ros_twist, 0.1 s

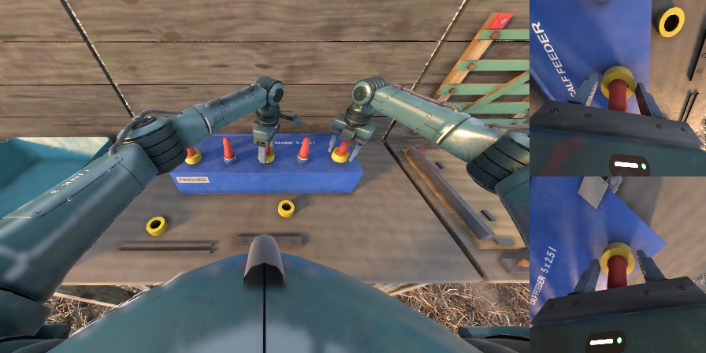R 580 -267 156, 1 1 -100, -64 -77 -2, 65. L 580 -8 157, 1 2 -100, -93 38 0, 65. Base. Head 0 48. Camera 108 0 555, 67 0 -74, 0 -100 0

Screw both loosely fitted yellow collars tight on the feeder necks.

right_twist: {linear: {x: 0.000, y: 0.000, z: 0.000}, angular: {x: -0.05, y: 0.00, z: 2.07}}
right_gripper: {position: 0.066}
left_twist: {linear: {x: 0.000, y: 0.000, z: 0.000}, angular: {x: -0.03, y: 0.01, z: 2.10}}
left_gripper: {position: 0.065}
cmd_vel: {linear: {x: 0.000, y: 0.000}, angular: {z: 0.00}}
head: {pan: 0.00, tilt: 0.00}
